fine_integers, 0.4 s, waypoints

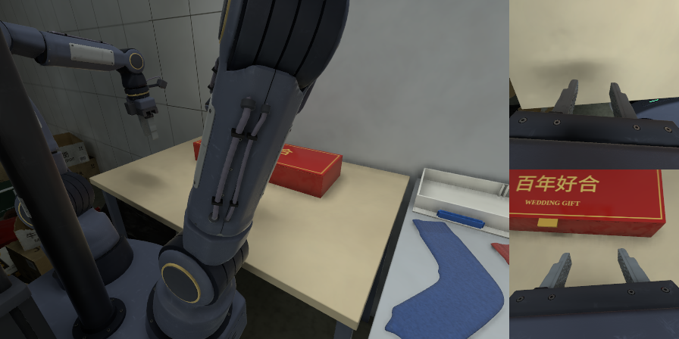R 423 -126 162, 68 1 -73, 0 -100 -1, 69. L 399 259 180, 8 -3 -100, -33 -94 0, 46. Base. Camera -175 -413 433, 80 41 -44, 44 -90 -3
42349,-12585,16242,-29161,93,-11403,6883,39888,25877,17962,30792,-5262,1354,4626,0,0,0

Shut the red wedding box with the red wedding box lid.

41887,-13271,16642,-29308,-44,-11168,6883,39898,25886,17963,30803,-5263,1359,4626,0,-9,0
